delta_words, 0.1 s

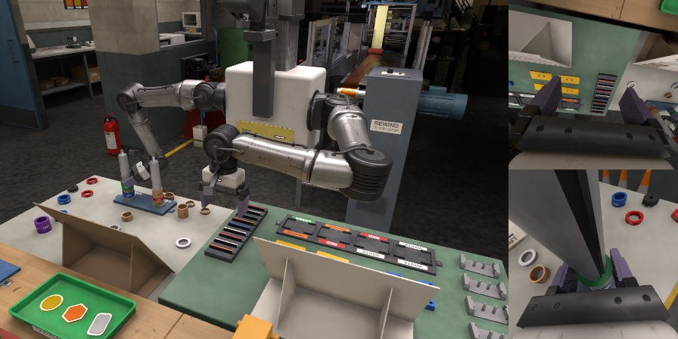R -576 761 1417, -82 44 -38, -42 0 91, 52. L -69 477 763, 0 100 0, -91 0 42, 94. Base. Camera 865, 1 44 90, 100 -2 0

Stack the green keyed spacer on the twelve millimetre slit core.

R down 1 tipaway 0 open 20 L right 0 B500500500
